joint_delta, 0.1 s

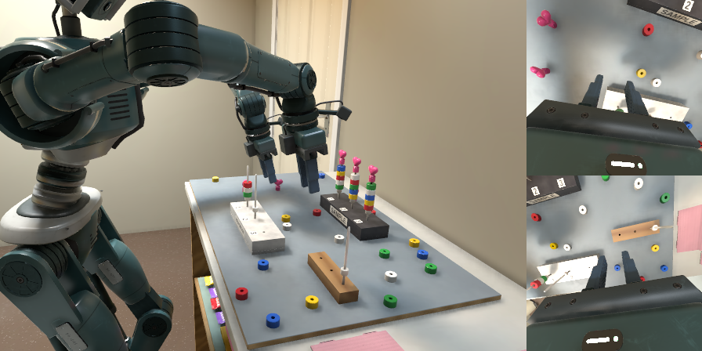R joints 112 39 -114 96 -82 69 41, 528 -179 204, 20 5 -98, 23 -97 -1, 28. L joints 103 31 -116 107 -102 69 93, 478 124 122, 26 8 -96, 23 -97 -1, 40. Torso joints 422. Base. Camera 367 -906 460, 8 95 -31, 100 -8 2

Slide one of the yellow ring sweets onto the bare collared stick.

R483534503434506506403500 L449423506402496481487500 B500500500
